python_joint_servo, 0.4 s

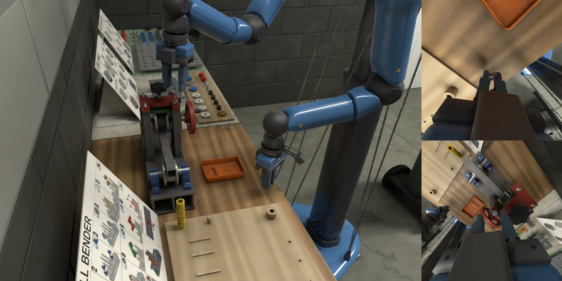R joints -29 37 82 0 -115 -25, 572 51 340, 6 3 -100, 80 -59 3, 38. L joints -5 -18 98 0 -80 -48, 307 194 37, 0 0 -100, -81 -59 0, 15. Torso joints 845. Base. Camera 692 954 758, -21 -80 -56, -97 24 1
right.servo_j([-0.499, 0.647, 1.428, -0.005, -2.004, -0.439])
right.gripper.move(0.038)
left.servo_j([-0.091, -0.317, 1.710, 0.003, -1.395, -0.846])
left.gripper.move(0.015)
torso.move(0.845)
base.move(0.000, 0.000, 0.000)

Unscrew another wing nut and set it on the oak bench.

right.servo_j([-0.500, 0.642, 1.403, -0.005, -1.983, -0.437])
left.servo_j([-0.094, -0.310, 1.675, 0.003, -1.367, -0.842])
left.gripper.move(0.000)
